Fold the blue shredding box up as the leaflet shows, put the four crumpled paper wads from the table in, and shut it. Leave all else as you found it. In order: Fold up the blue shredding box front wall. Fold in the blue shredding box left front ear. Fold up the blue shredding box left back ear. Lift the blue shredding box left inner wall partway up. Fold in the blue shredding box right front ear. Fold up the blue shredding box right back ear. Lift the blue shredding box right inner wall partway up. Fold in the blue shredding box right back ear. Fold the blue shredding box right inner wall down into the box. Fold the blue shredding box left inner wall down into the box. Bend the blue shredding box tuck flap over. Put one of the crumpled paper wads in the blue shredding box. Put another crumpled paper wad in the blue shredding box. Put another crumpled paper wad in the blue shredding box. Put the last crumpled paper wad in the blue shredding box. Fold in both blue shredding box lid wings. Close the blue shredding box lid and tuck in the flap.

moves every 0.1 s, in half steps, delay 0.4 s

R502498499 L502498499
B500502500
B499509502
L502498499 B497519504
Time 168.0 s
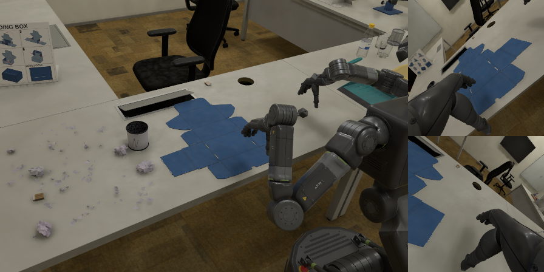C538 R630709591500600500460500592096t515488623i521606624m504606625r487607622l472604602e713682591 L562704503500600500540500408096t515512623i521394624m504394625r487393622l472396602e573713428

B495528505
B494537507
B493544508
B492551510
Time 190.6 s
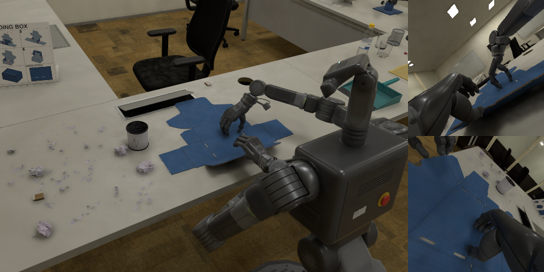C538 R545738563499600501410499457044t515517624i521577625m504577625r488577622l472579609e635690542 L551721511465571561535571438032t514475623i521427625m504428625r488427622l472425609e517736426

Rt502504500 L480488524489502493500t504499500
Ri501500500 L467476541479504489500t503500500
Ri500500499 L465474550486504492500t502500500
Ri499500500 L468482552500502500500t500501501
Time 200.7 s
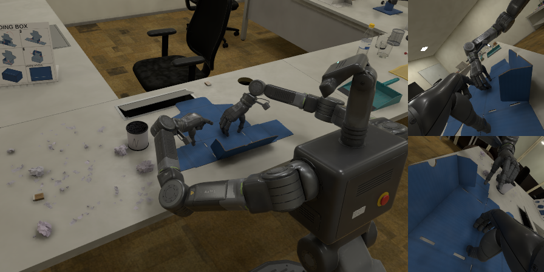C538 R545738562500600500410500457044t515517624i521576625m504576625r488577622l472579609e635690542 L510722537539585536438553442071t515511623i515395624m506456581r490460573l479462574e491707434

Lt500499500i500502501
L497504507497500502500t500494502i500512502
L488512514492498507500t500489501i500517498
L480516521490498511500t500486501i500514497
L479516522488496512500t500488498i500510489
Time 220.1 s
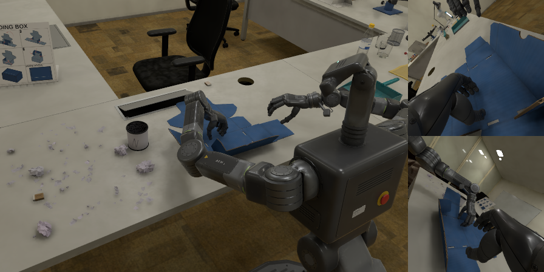C538 R587707547445583506417444509052t515513624i521580626m504580625r488581622l472583609e707682527 L526737551500600500416500446044t515482624i521424625m504423625r487422622l472421609e502692464

R483588492
R464560482500500500500
R450538476 Li500498501
R460524480 Lt499498501i500497501m500498501
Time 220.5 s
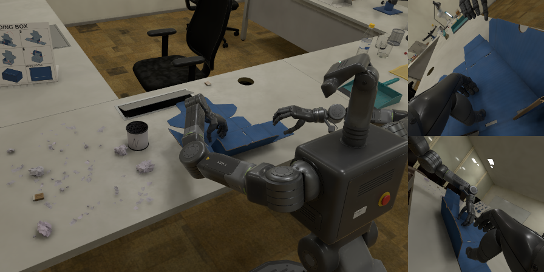C538 R592719545436577508424436509052t515513624i521580626m504580625r488581622l472583609e714686519 L526738551500600501416500446044t515484624i521425625m504424625r487422622l472421609e504694464

R479510492
R495502499
Lt499498500m499498500
Li500497500
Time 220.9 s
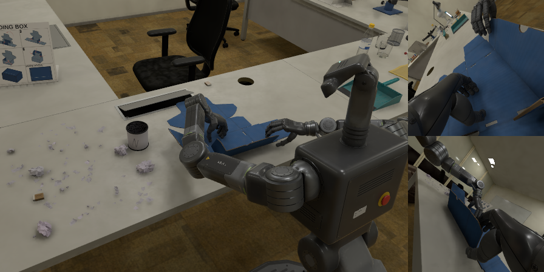C538 R584732541436576508424435509052t515513624i521580626m504580625r488581622l472583609e709695521 L526738551500600500416500446044t515484624i521425625m504424625r487422622l472421609e504694465

R495494510
R487486524 Li500496501
R477482535499494498500 Lm500499501
R474482539499486498500 Lt498498500i500496501
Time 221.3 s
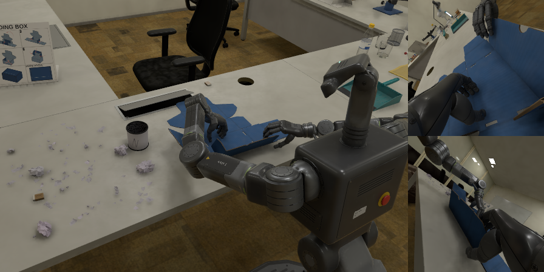C538 R583732541436576508424436510052t515513624i521580626m504580625r488581622l472583609e706693524 L526738551500600500416500446044t515483625i521425625m504424625r487422622l472421609e504694465

R473486540500480500500
R465486538501474502500
R453488531500470500500t499501500
R445488517500466500500 Li500495500m501500500
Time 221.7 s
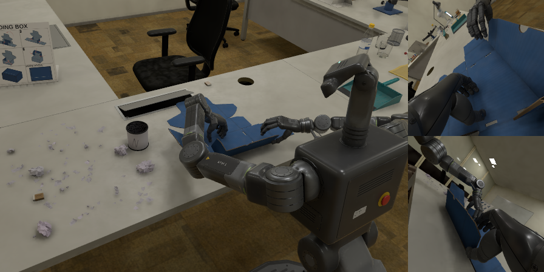C538 R580730546436577506423436507052t515513624i521580626m504580625r488581622l472583609e704695525 L526738551500600500416500446045t515483624i521425625m504423625r487422622l472421609e504694465

R444490501500464500500t498503500 Lt498497500
R444494485500464500500
R448496473500466500500 Li500495501
R451500462500468500500
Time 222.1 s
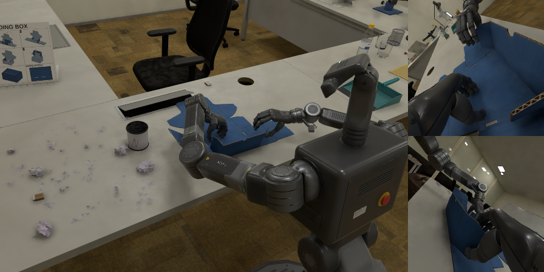C538 R573727552436577493424436492054t516511624i521580626m504580625r488581622l472583609e693706527 L526738551500600501416500445045t515483624i521425625m504423625r487422622l472421609e504694464

R460504457500474500500t502502501e449504512 Lt497497500
R468508451500486500500 Lm500501501
R478512452
R487516459t502502500 Li499495501
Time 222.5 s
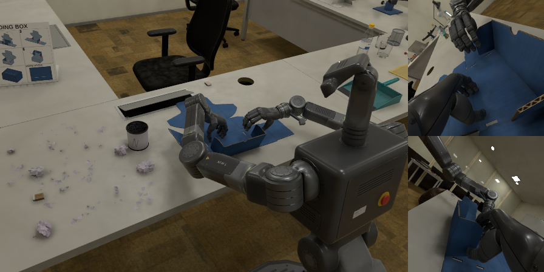C538 R562726548440576477428436473052t513513624i521580626m504580625r488581622l472583609e676710532 L526738551500600500416500445045t516483624i521424625m504423625r487422622l472421609e504694465

R492516472
R496510486 Lt496497500
R499500498t502500499
R501492518 Lm500501500
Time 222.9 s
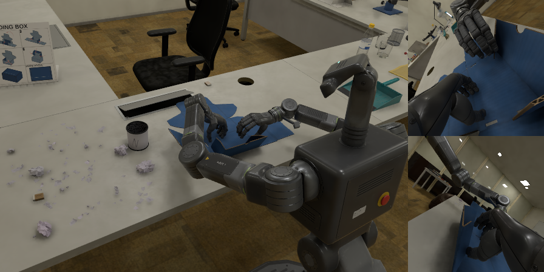C538 R556728538442577472431436466051t514514625i521580626m504580625r488581622l472583609e669712533 L526738551500600501416500445045t516483624i521424625m504423625r487422622l472421609e504694465

R506484536 Li500494500
R520480551500504500500t501499500
R532482556500508500500t501498500 Lt496497500
R533484543500514500500t500498500 Lm500502500
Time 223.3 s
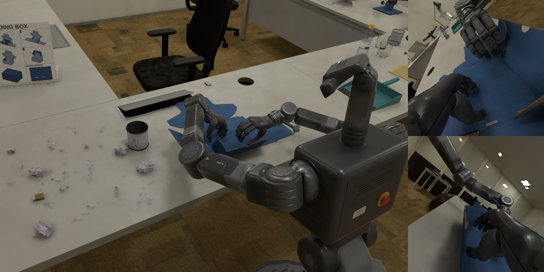C538 R556729536442577472431436467050t515515624i521580626m504580625r488581622l472583609e670713532 L526738551500600501416501445045t515483624i521424626m504423626r487422622l472421609e504694464

R530486526500520500500e545484496
R527486517500522500500t499499500e551482495
R525486522501520497500
R513490544501514490500 Li500496501
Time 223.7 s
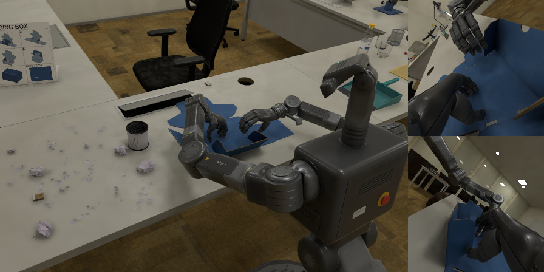C538 R561725546441576474430436469051t516514624i521580626m504580625r488581622l472583609e671711533 L526738551500600500416500445045t515483624i521423625m504423625r487422622l472421609e504694464

R501492567502508485500 Lt496496500
R493494577504506484500
R494496571506504482500
R495496543 Li501496500
